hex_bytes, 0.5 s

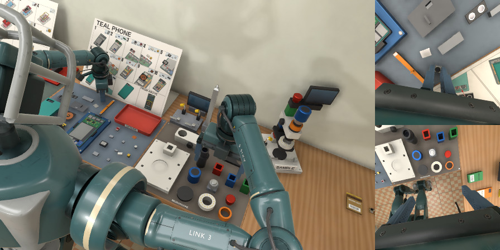R 170 622 475, 0 100 0, 92 0 -40, 110. L -254 877 982, 0 100 0, -28 0 96, 14. Base. Camera 1675, 10 71 70, 99 -14 0

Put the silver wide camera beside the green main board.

80080080080080080000082C7A37127FF803891EAB800800800
